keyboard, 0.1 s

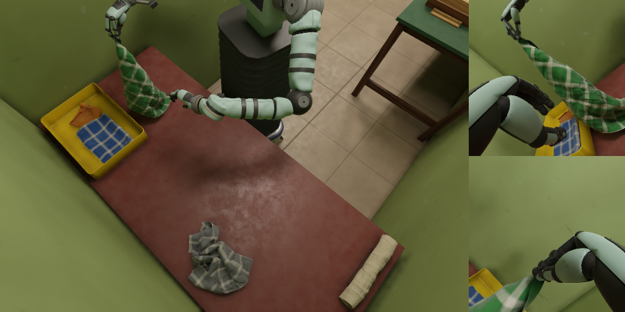R -397 703 759, -27 88 -38, -51 -47 -72, 0, tips 13 37 105, 19 38 104, 5 43 107. L -195 874 608, -43 87 24, 76 50 -42, 30, tips 13 -18 104, 18 -61 105, 3 -60 105. Base. Camera 1178, 1 91 40, 100 -1 0

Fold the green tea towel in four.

R> a1 w1 L> a1 w1 B -1 3 0.1
